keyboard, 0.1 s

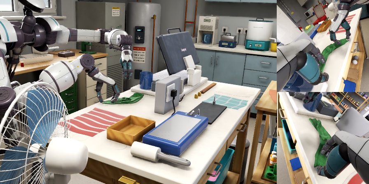R -159 517 1592, 2 100 0, 99 -2 17, 42, tips 21 27 153, 30 89 155, 6 89 154. L -63 428 1813, 4 99 -14, -26 14 95, 34, tips 21 -31 154, 30 -86 155, 6 -86 154. Base. Camera 1417, 1 28 96, 100 -4 0

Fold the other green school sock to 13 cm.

R> d1 x6 thumb 0 2 0 index 0 -2 0 middle 0 -3 0 L> x1
